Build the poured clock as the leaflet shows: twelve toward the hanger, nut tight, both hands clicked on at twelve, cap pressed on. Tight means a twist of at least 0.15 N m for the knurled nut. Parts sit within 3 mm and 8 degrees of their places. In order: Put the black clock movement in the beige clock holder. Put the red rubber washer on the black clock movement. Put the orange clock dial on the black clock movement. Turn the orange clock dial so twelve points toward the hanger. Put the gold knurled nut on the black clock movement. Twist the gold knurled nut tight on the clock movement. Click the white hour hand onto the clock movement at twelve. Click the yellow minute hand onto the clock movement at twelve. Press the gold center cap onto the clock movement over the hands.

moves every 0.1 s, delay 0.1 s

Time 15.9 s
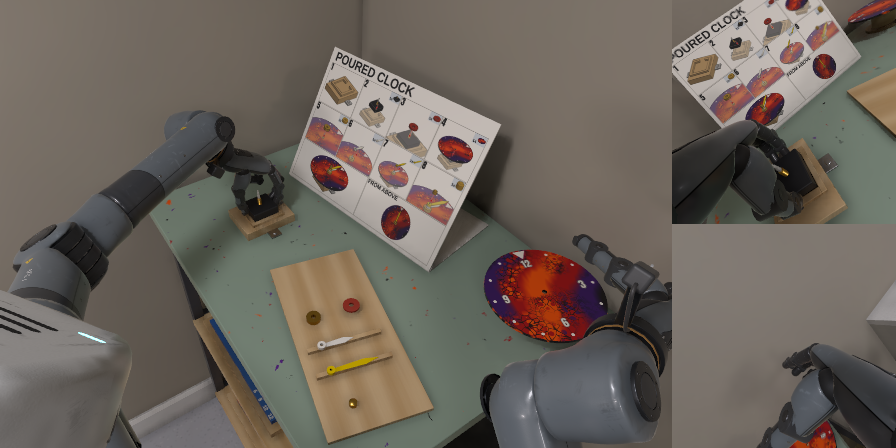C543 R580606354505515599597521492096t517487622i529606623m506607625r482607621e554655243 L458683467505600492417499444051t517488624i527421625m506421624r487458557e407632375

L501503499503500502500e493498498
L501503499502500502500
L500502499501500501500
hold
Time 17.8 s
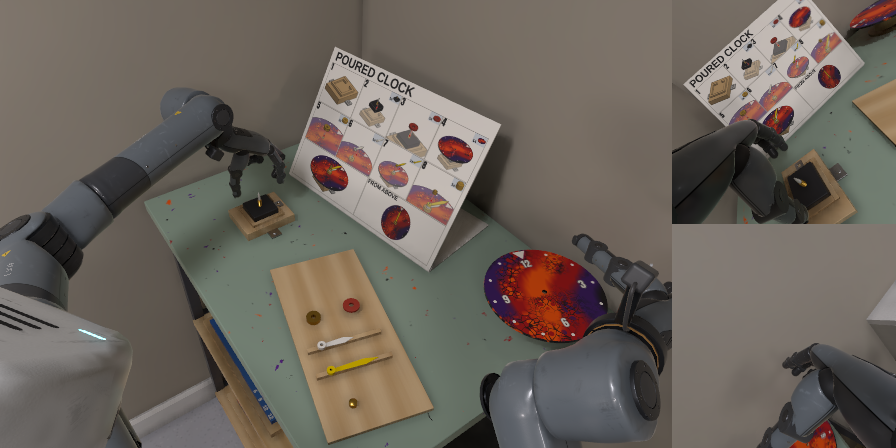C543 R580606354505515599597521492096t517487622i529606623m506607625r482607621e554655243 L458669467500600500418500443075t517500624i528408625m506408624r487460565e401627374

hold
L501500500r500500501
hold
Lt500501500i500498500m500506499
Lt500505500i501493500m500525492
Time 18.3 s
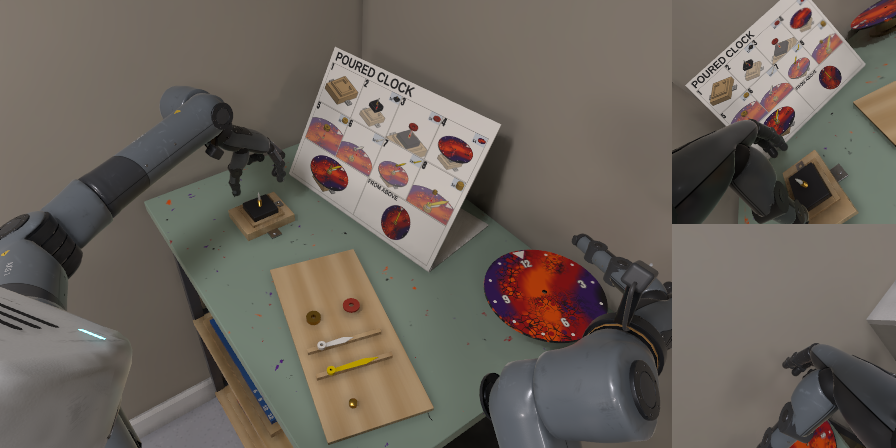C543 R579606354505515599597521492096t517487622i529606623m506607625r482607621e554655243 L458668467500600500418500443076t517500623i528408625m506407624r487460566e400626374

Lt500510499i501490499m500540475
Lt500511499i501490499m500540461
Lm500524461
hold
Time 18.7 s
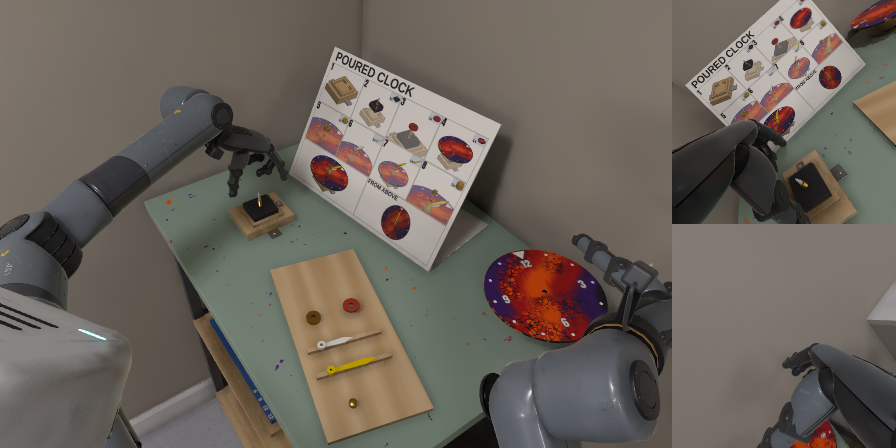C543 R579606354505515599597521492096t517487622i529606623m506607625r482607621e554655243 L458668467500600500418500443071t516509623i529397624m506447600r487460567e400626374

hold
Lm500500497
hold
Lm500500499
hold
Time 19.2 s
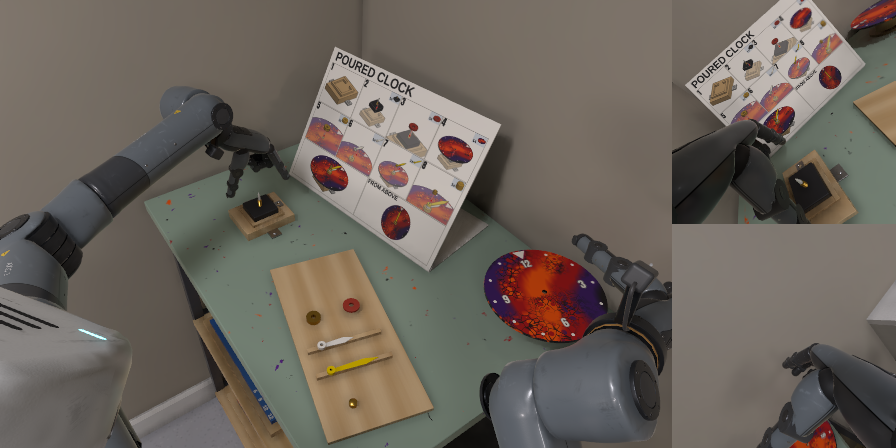C543 R580606354505515599597521492096t517487622i529606623m506607625r482607621e554655243 L458669467500600500418500443070t516512622i529395624m506456575r487460567e400626374

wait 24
L509498487t501492502i500502501
L519497474t500486501i499508501
L525496464t500484498i499511501
L529496459t500488494i499512500
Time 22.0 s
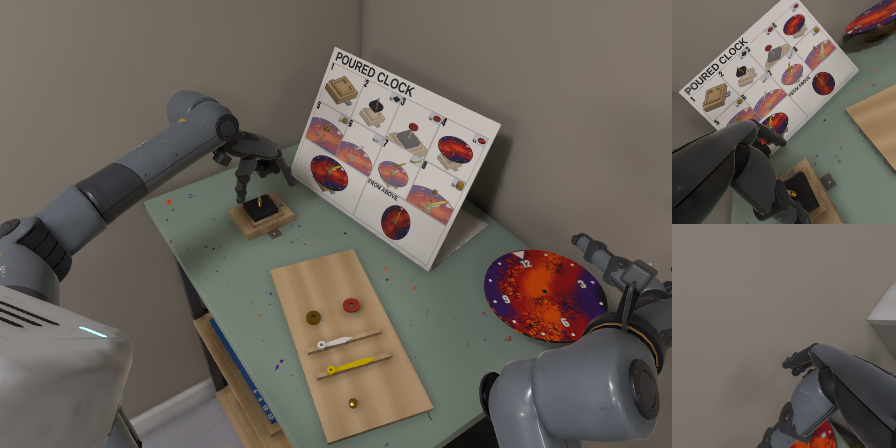C543 R579606354505516599597521492096t517487622i529606623m506607625r482607621e554655243 L463668460500600500418500443057t517502624i528401625m506456575r487460567e397627373

L531499457t500489488i499511494
L531503457t500488487i499512489
L531506457t500490490i499512485
L531507457t500497495i499510489
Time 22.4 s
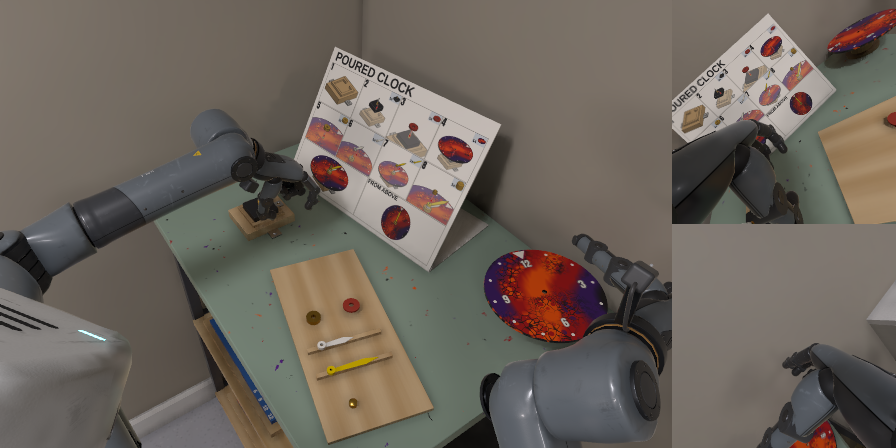C543 R580606354505515599597521492096t517487622i529606623m506607625r482607621e554655243 L477668442500600501418500443032t517486611i527418617m506456575r487460567e392629368

L531509458t500498498i500503495
L531511458i500503499
L530512458t500495499i500501499m500500499
L529514459t500499500i500502500m500500499
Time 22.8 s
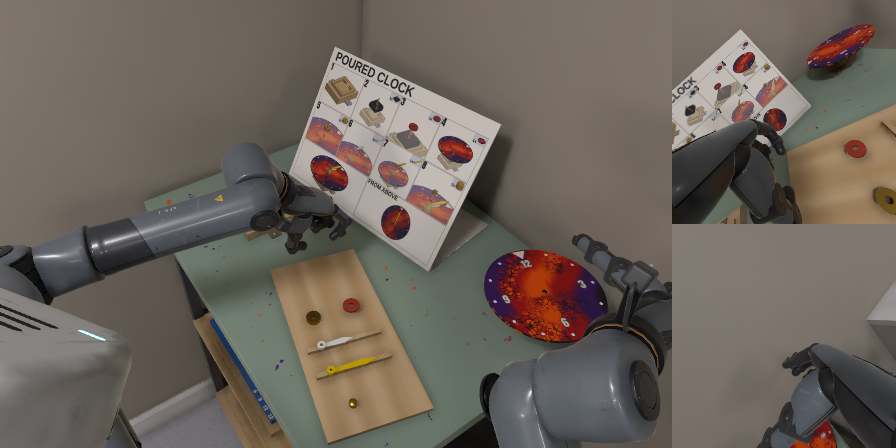C543 R580606354505515599597521492096t517487622i529606623m506607625r482607621e554655243 L489672426500600500418500443026t517483608i527424609m506456575r487460567e392633366

L526516464t500497500i500503499r500500499e509512499
L522518470t500501500i500501500m500500501r500499500
L517517476t500501500m500500501
L513513481r500500501
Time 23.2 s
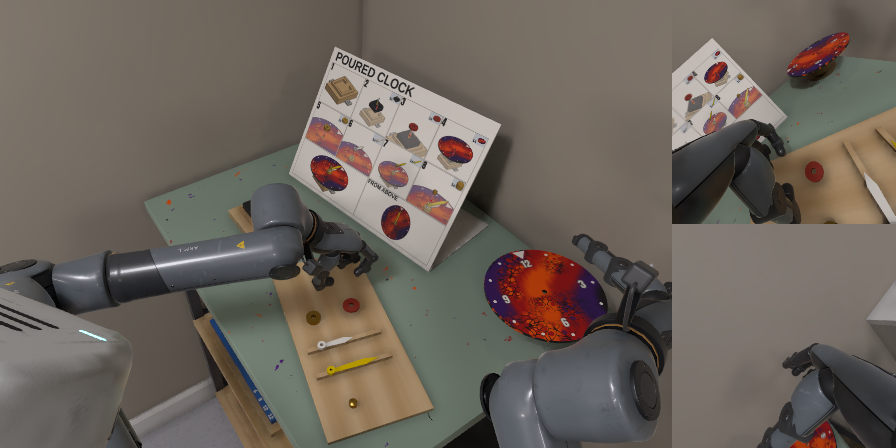C543 R580606354505515599597521492096t517487622i529606623m506607625r482607621e554655243 L500678411500600500418500443022t517480607i526427608m506456574r487460566e396639366

L507507490
L503503497
hold
hold
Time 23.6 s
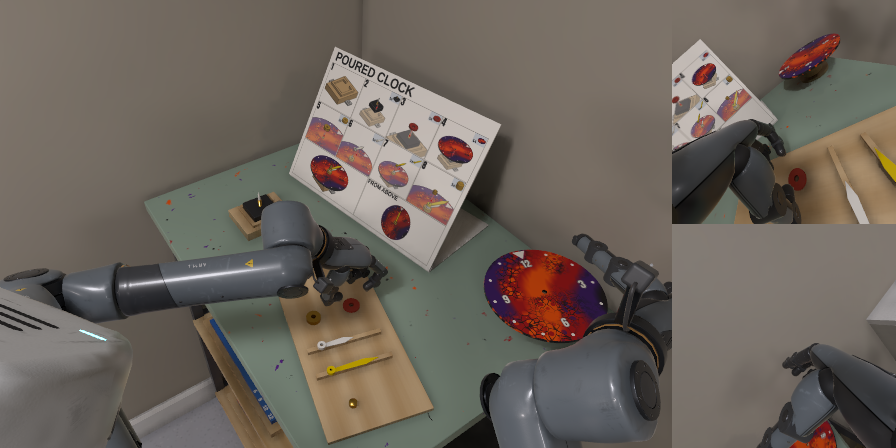C543 R580606354505515599597521492096t517487622i529606623m506607625r482607621e554655243 L504682406500600500418500443024t517481607i526427609m506456575r487460567e398642365

hold
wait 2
L498509500
L497518501
L497519500
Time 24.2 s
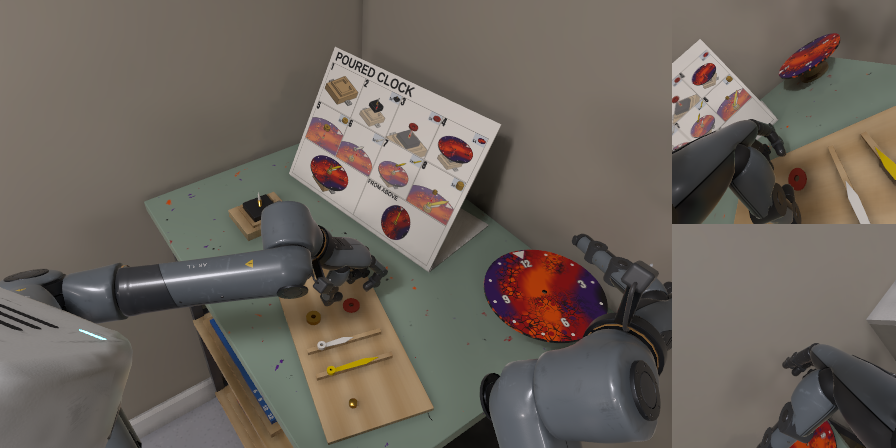C543 R580606354505515599597521492096t517487622i529606623m506607625r482607621e554655243 L504684406500600500418500443024t517481607i526427609m506456575r487460567e398643365

L499514500
L500507500
hold
L500500499
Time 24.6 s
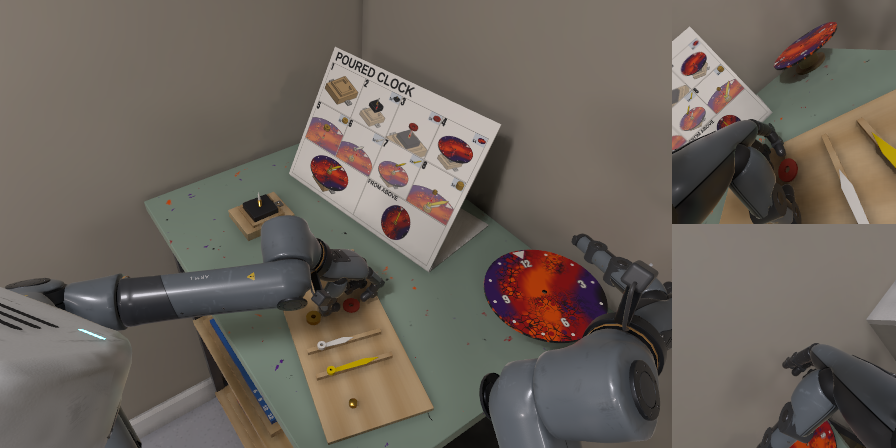C543 R580606354505515599597521492096t517487622i529606623m506607625r482607621e554655243 L503690407500600500418500443024t517482607i526427609m506456575r487460567e398645363

hold
Lt500498500i500502500
Lt500495500i499504500
hold
Li499504500
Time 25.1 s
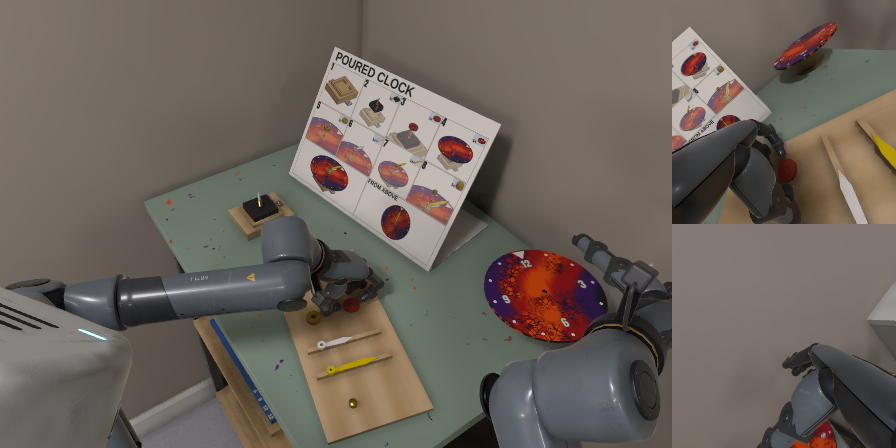C543 R580606354505515599597521492096t517487622i529606623m506607625r482607621e554655243 L503690406500600500418500443020t517479607i526429609m506456575r487460567e398645363

Lt500498500i499504500
Lt500498500i499504500
Lt500498500i499504500
Lt500497500i500504500
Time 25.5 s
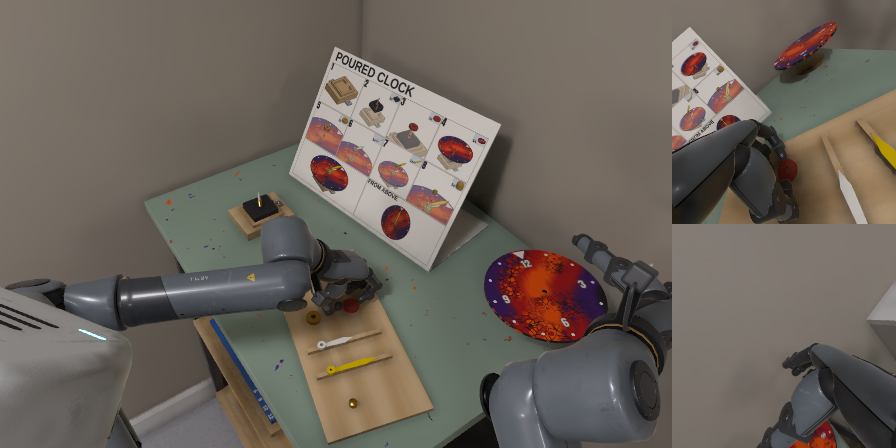C543 R580606354505515599597521492096t517487622i529606623m506607625r482607621e554655243 L503690406500600500418500443015t517476607i526433609m506456575r487460567e398645363

Lt500497500i500504500
Lt500500499i500501500m500500499r500500499
Lt501497498i500503498m500500497r500500497
hold
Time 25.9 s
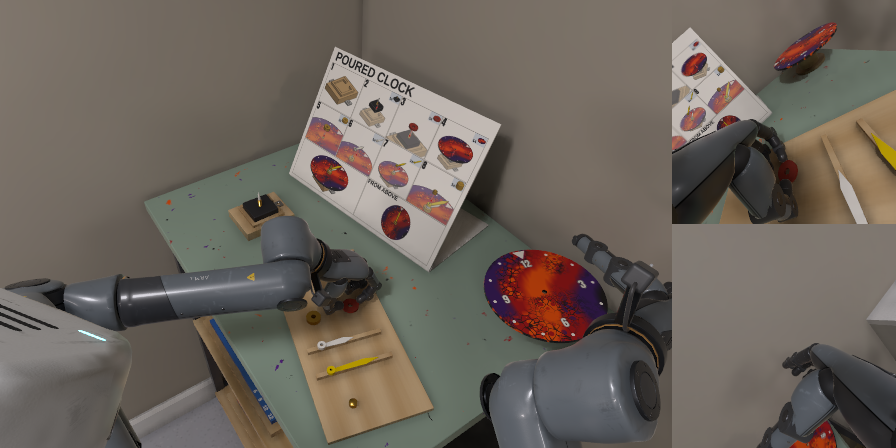C543 R580606354505515599597521492096t517487622i529606623m506607625r482607621e554655243 L503690406500600500418500443013t517475607i526436609m506456575r487460567e398645363

Lt501496499i500504498m500500497r500500497
Lm500500497r500500497
Lm500500497r500500497
Lm500500497r500500497
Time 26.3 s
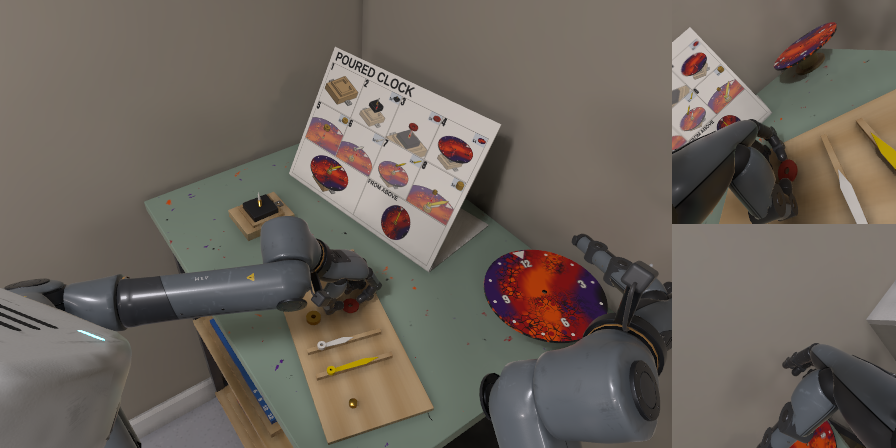C543 R579606354505515599597521492096t517487622i529606623m506607625r482607621e554655243 L503690406500600500418500443012t517474608i526435609m506456571r487460563e398645363

hold
L500499500m500500497r500499498
L500498500
L500495501
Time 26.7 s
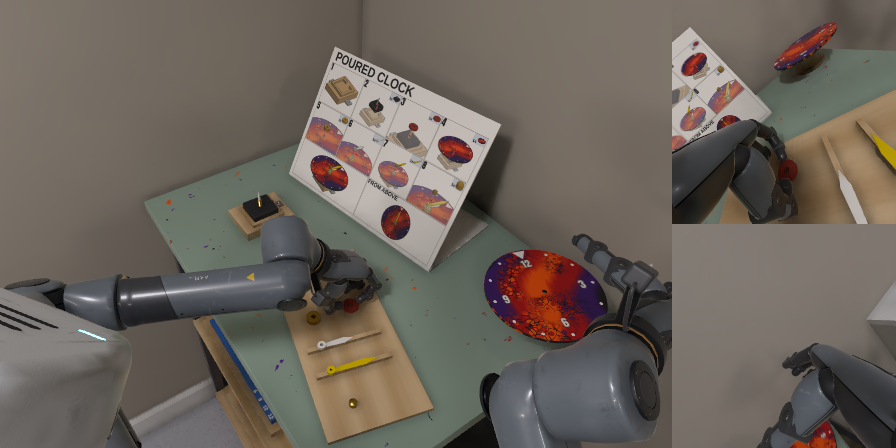C543 R580606354505515599597521492096t517487622i529606623m506607625r482607621e554655243 L503690406500600500418500443012t517474608i526435609m506456567r487459560e398645363

L500492500m500499498r500499498
L500490500
L500490500
L500490500
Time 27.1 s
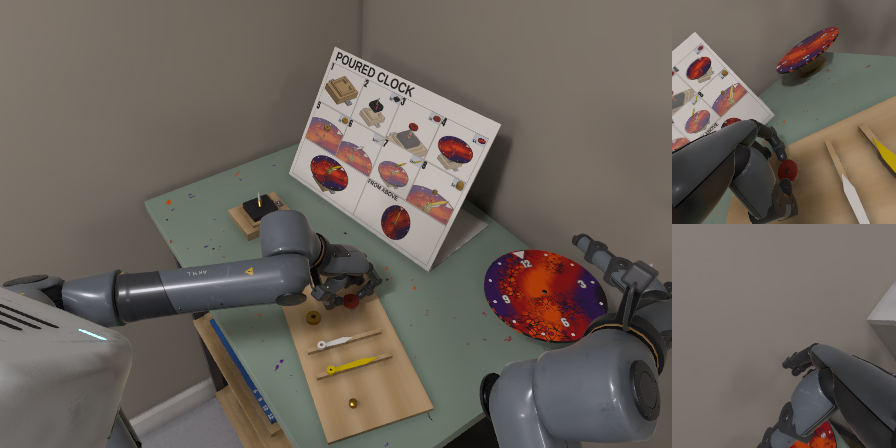C543 R580606354505515599597521492096t517487622i529606623m506607625r482607621e554655243 L503686406500600500418500443013t517474608i526435609m506455565r487458558e398644364

L500490500
hold
L500498500
hold
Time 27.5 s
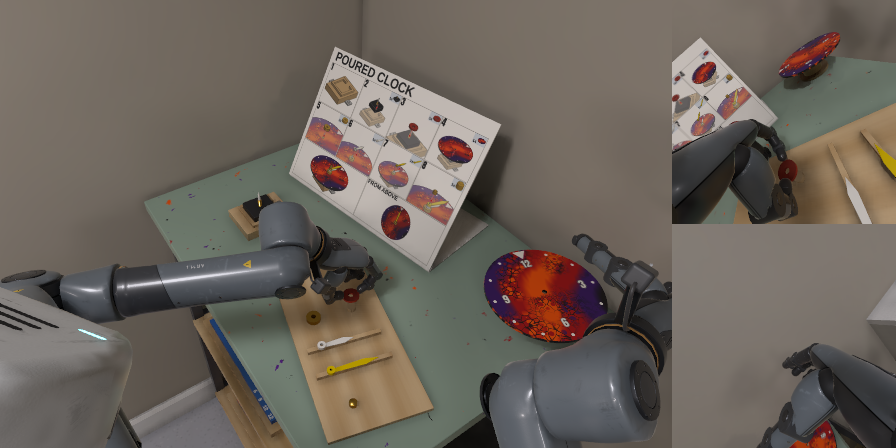C543 R580606354505515599597521492096t517487622i529606623m506607625r482607621e554655243 L503683406500600500418500443013t517474608i526435609m506455565r487458558e398642364

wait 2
L492492512
L483484524
L476479533
L473477538
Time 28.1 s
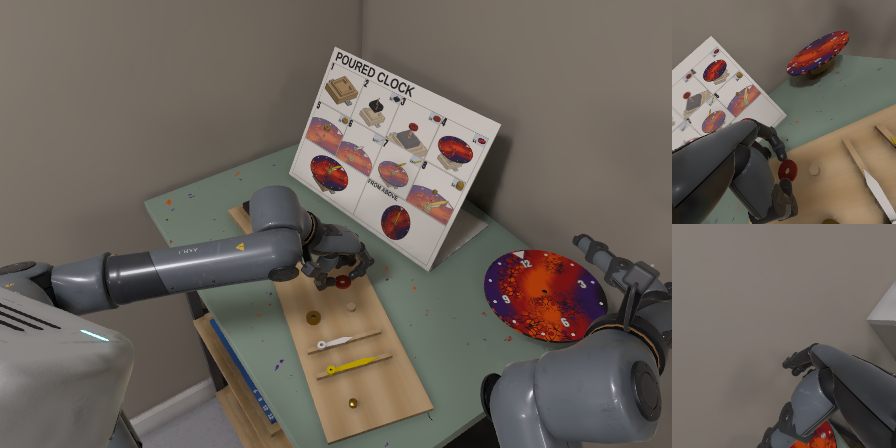C543 R580606354505515599597521492096t517487622i529606623m506607625r482607621e554655243 L498679413500600500418500443013t517474608i526435609m506455565r487458558e396639365

L470480541
L470484543
L469488544
L468491544
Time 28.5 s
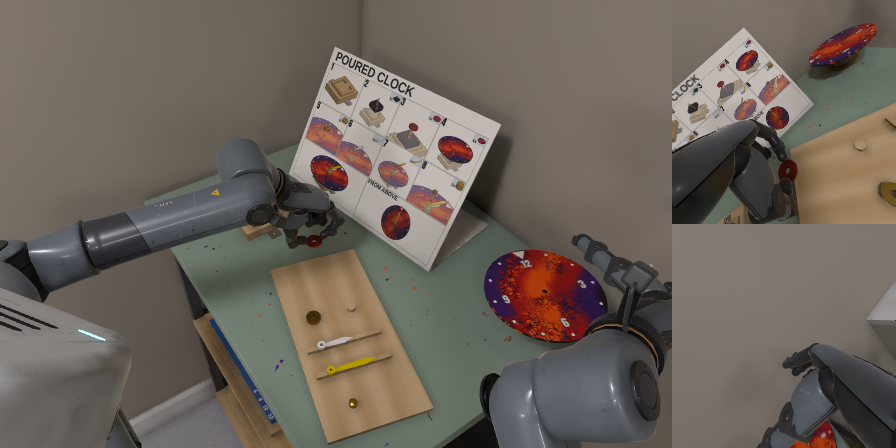C543 R579606354505515599597521492096t517487622i529606623m506607625r482607621e554655243 L485671431500600500418500443013t517474608i526435609m506455565r487458558e391631367

L468496544
L468498544
L469500544
L470501543
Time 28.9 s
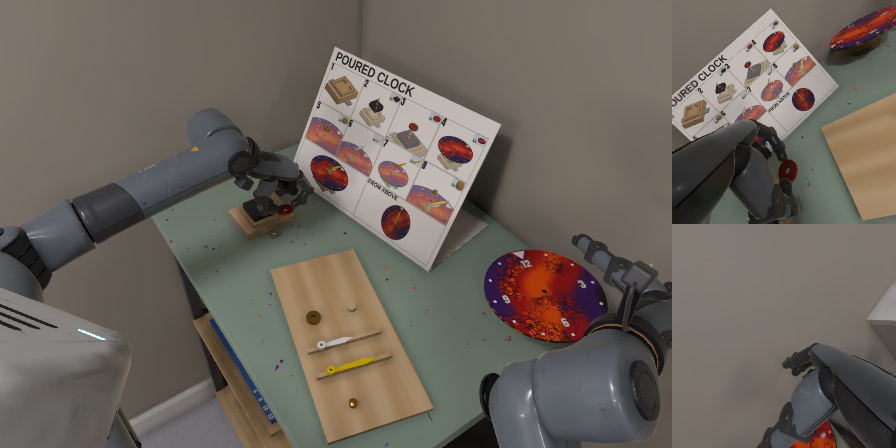C543 R579606354505515599597521492096t517487622i529606623m506607625r482607621e554655243 L471669449500600500418500443013t517474608i526435609m506455565r487458558e392628369

L473505537
L477507531
L482508524
L487507518
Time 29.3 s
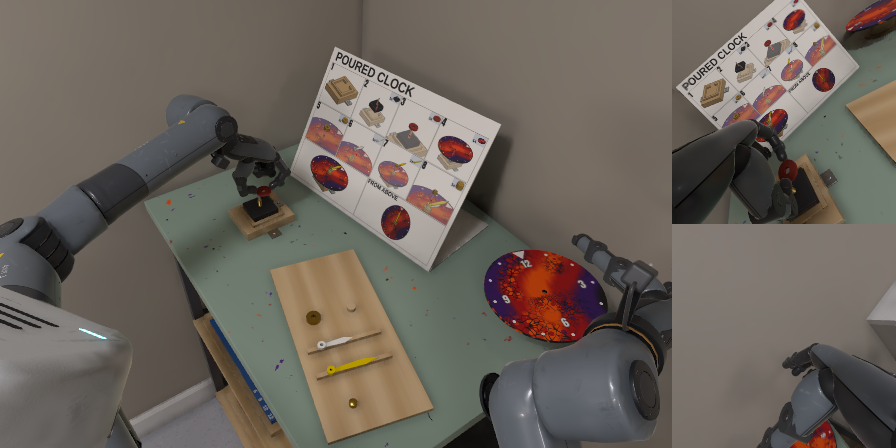C543 R579606354505516599597521492096t517487622i529606623m506607625r482607621e554655243 L461671463501600500418500443013t517474608i526435609m506455565r487458558e398627373

L493504510
hold
hold
hold
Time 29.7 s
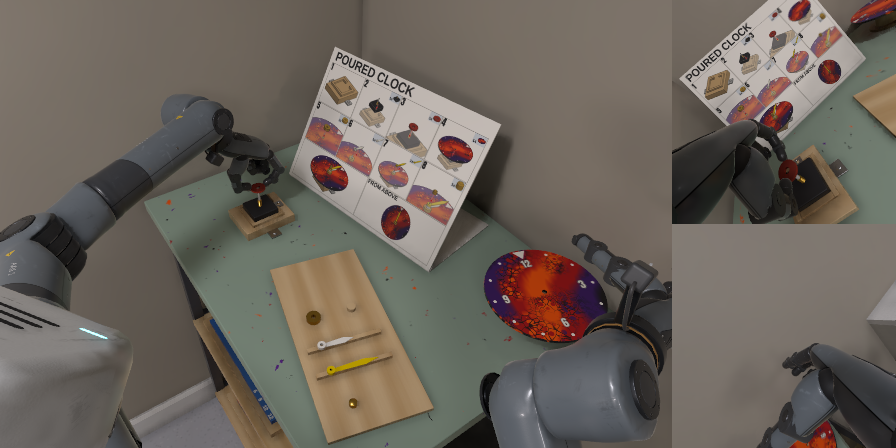C543 R580606354505515599597521492096t517487622i529606623m506607625r482607621e554655243 L457673468500600500418500443013t517474608i526435609m506455565r487458558e401627375

hold
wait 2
L500504500
L500509500
L501512500
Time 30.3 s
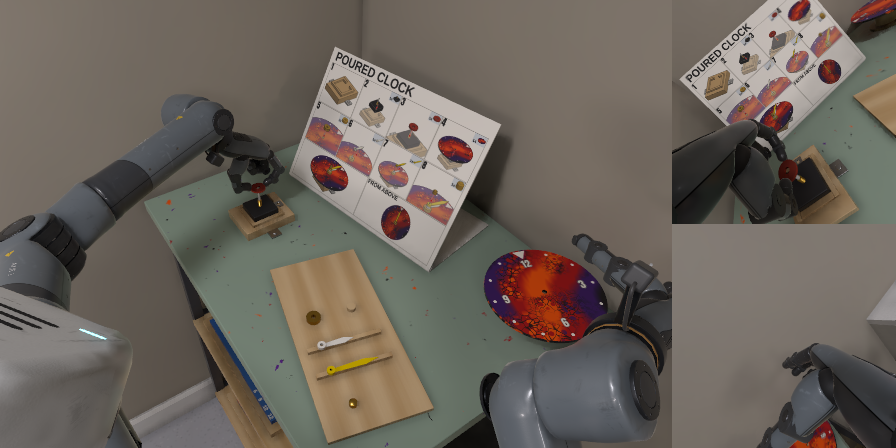C543 R580606354505515599597521492096t517487622i529606623m506607625r482607621e554655243 L457673468500600500418500443013t517474608i526435609m506455565r487458558e401627375

L501511500
L500511500
L500511500
L500510500
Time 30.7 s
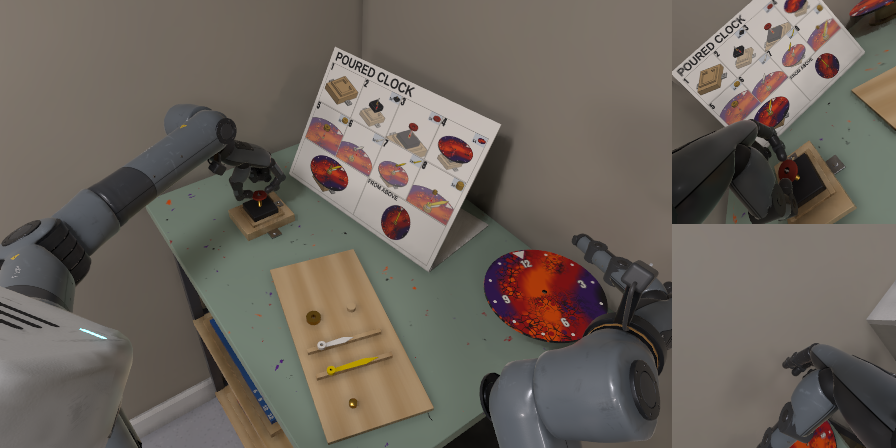C543 R580606354505515599597521492096t517487622i529606623m506607625r482607621e554655243 L457678468500600500418500443013t517474608i526435609m506455565r487458558e403630374

L500510500
L500512499
L500510500
L500505500
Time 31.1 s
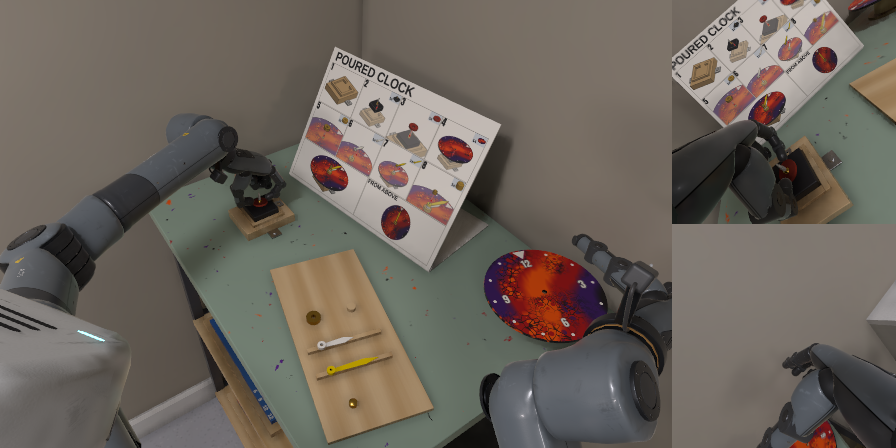C543 R579606354505515599597521492096t517487622i529606623m506607625r482607621e554655243 L457683468500600500418500443013t517474608i526435609m506455565r487458558e404631374

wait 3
Lt501498499i500502499
Lt500499500i500501500
Lt500501500i500499500
Lt500502500i500498500
Lt500503500i500497500
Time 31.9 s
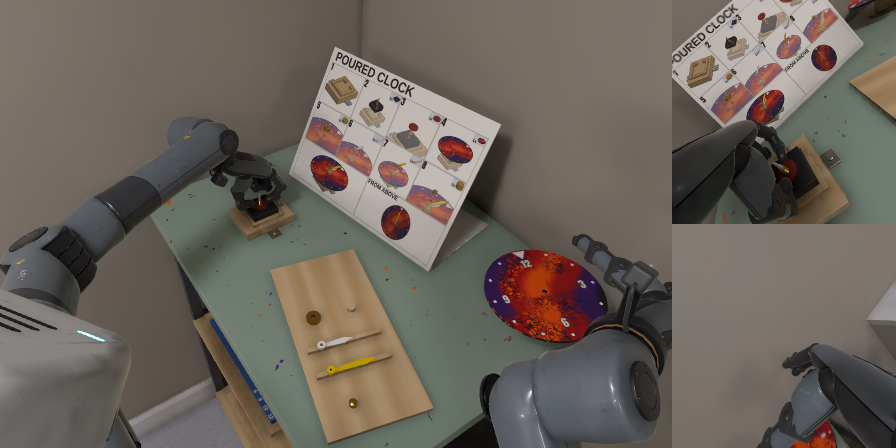C543 R579606354505515599597521492096t517487622i529606623m506607625r482607621e554655243 L457684468500600500418500443013t517474608i526435609m506455565r487458558e404632374

Lt500504500i500496500
Lt500507501i501493500m500501504r500501503
Lt500507501m500500506r500501505
Lt500505500m500500506r500502506
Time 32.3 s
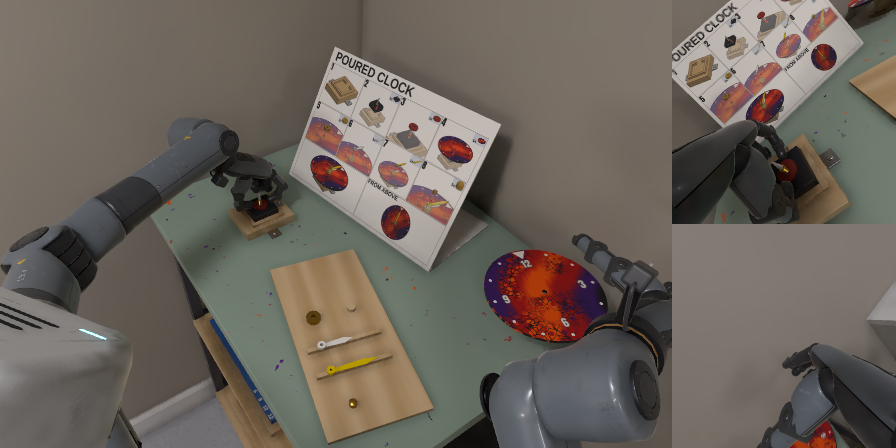C543 R580606354505515599597521492096t517487622i529606623m506607625r482607621e554655243 L457684468500600500418500443020t517479608i526430608m506455566r487458558e404632374

Lm500500505r500501505
L500499500m500501504r500500504
L500497500t500499500
L500491500t500498500m500500502
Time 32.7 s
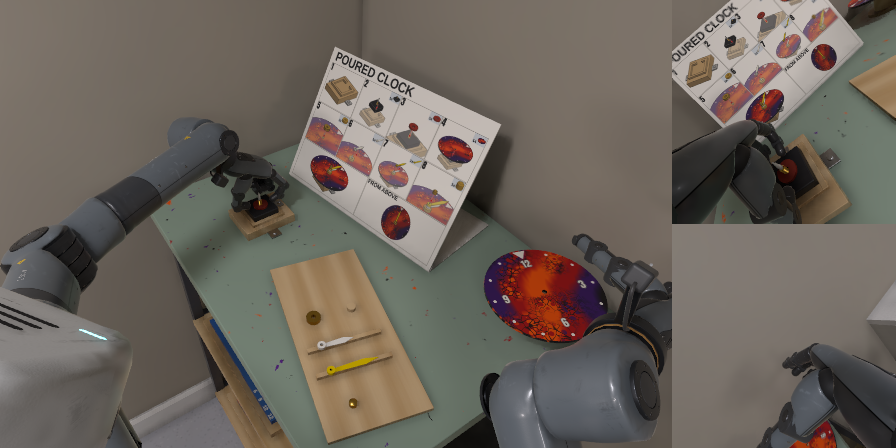C543 R580606354505515599597521492096t517487622i529606623m506607625r482607621e554655243 L458684468500600500418500443026t517483608i526426609m506456573r487460565e404632374

L500482500r500500501
L500474500
L500470500
L500470500
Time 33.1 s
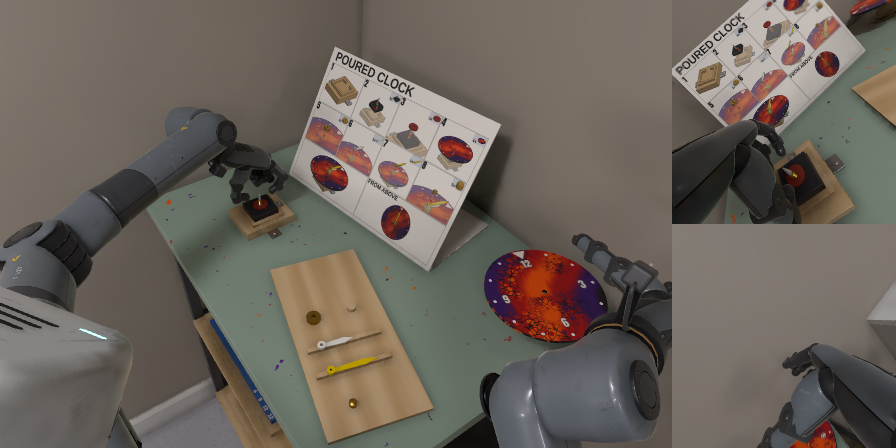C543 R580606354505515599597521492096t517487622i529606623m506607625r482607621e554655243 L457679468500600500418500443024t517482608i526426609m506456575r487459566e402629374

L500472500
L500480500
L500491500
hold
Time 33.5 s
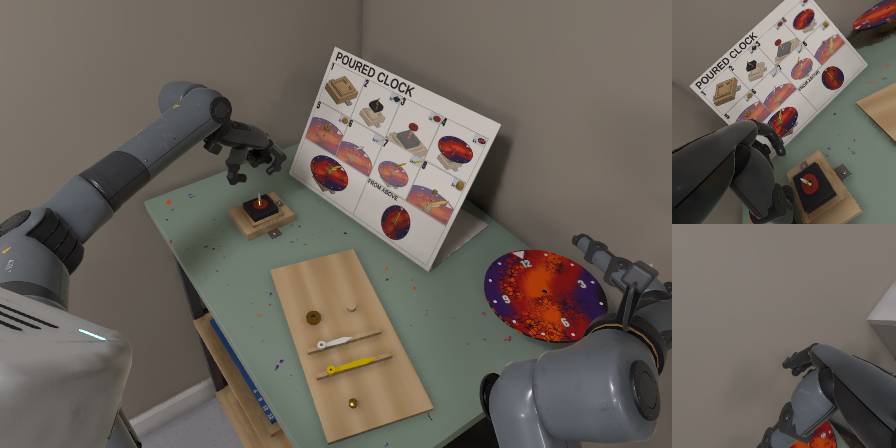C543 R580606354505515599597521492096t517487622i529606623m506607625r482607621e554655243 L457666468500600500418500443024t517482608i526426609m506456575r487460567e401625375

hold
L500500500t500500501i500499503m500500501
Lt500505507i500492510m500499511r500501505
Lt500515514i501480515m500490531r500499524
Lt500526513i502475512m500462546r499473549
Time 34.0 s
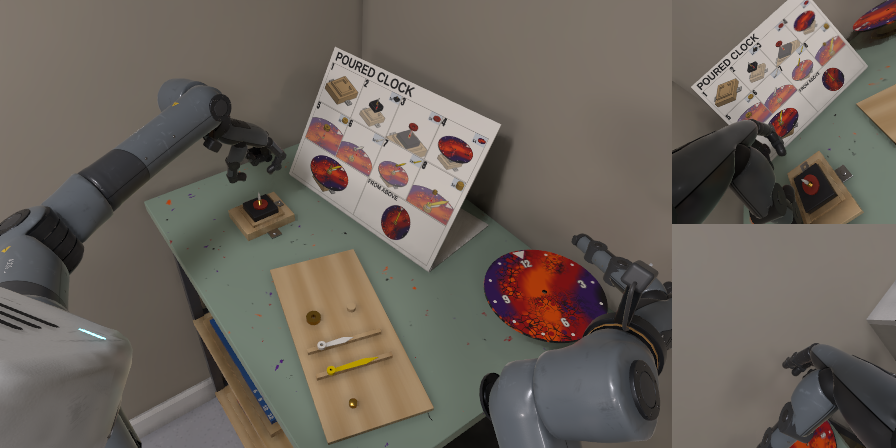C543 R579606354505515599597521492096t517487622i529606623m506607625r482607621e554655243 L457666468500600500418500443026t517483610i527423613m506456578r487460568e401625375

Lt500524507i502481505m500441537r496446549
Lm500448517r495437528
Li501495498m500473502r497464507
Lt500503499i500496499m500490499r498482498
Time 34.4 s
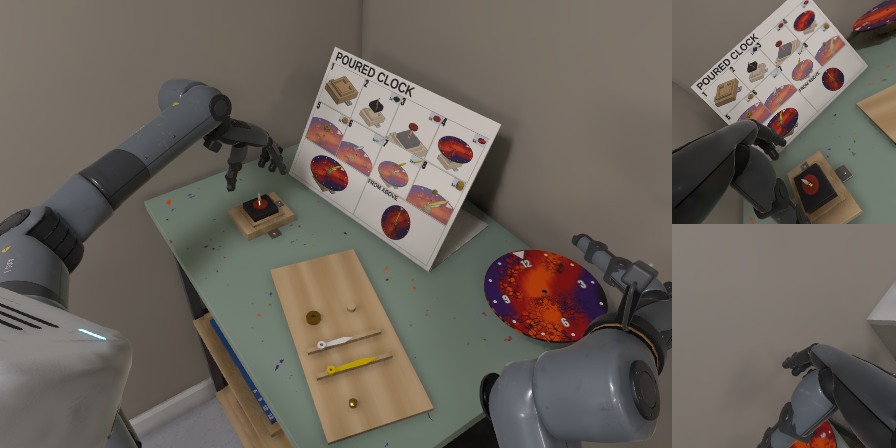C543 R579606354505515599597521492096t517487622i529606623m506607625r482607621e554655243 L457666468500600500418500443087t517508623i529398625m506411625r485424622e401625375

Lr499492498
hold
hold
hold
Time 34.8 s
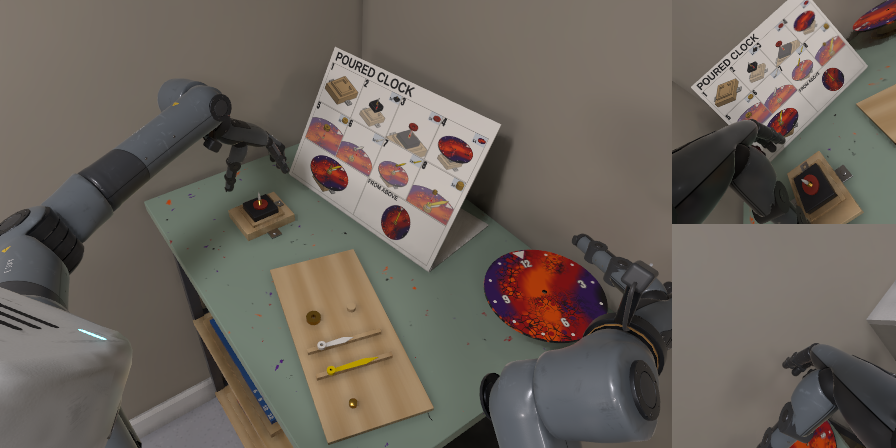C543 R580606354505515599597521492096t517487622i529606623m506607625r482607621e554655243 L457666468500600500418500443096t516512622i529393623m506394625r482394621e401625375

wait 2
L511499489504505505500t500488502i499505502m500505500r500505500e494496499
L523499477508511509500t500483502i499510502m500510500r501511500e490496497
L532500468510516512500t500483501i499512501m500512500r501512500e490495496
L537500463511518513500t500487500i499511500m500512500r501512500e494496498
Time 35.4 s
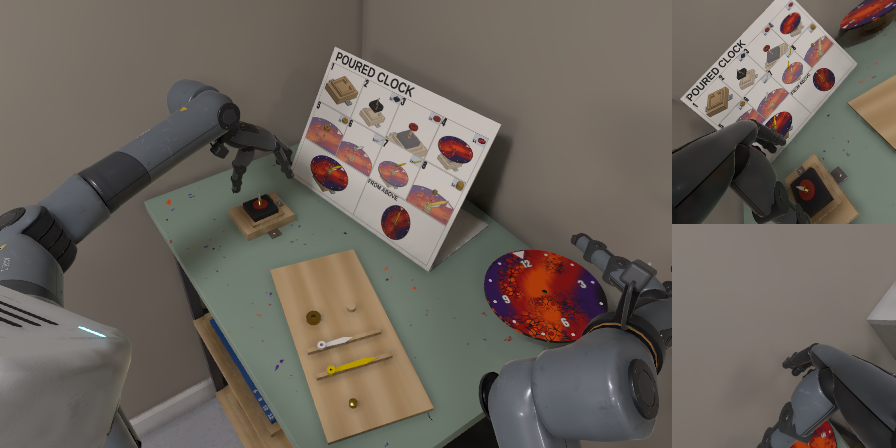C543 R579606354505516599597521492096t517487622i529606623m506607625r482607621e554655243 L462666464494600506414497450088t516503623i529399625m506398625r483399621e399624374

L538500462512518514500t500487500i499509499m500512500r501512500
L538501462513519514500t500485500i499511500m500512500r501512500
L538501462513519514500t500491500i499511500m500512500r501512500
L538500462512519514500t500495500i499512500m500512500r501512500
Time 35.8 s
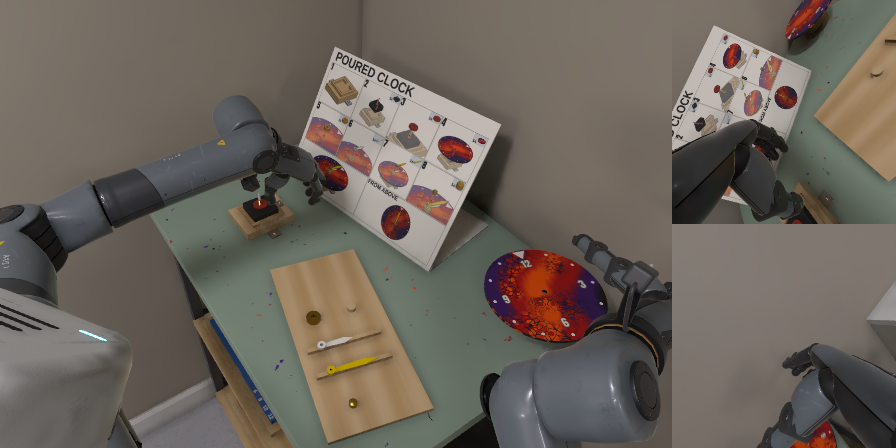C543 R580606354505515599597521492096t517487622i529606623m506607625r482607621e554655243 L476666451479595524406486470060t516488624i527411625m506412625r484412621e398622374

L538500462512519514500t500498500i499511500m500512500r501512500
L537501462512519514500i499507500m500505500r500505500
L537502461512519514500t500498500i499505500m500505500r500504500
L537502461512519514500t500497500i500504500
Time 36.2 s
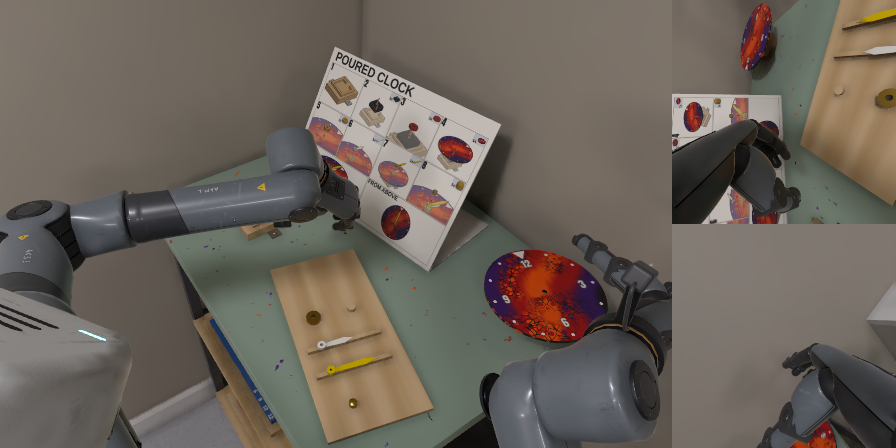C543 R580606354505515599597521492096t517487622i529606623m506607625r482607621e554655243 L494666434469580552406466495037t517480624i526426625m506427625r485428621e404623377

L537501462512519514500t500497500
L536501462513519514500t501495499i500504499m500502499
L536501462513519514500t500499500i500501500m500501500
L535502462513518514500i500499500
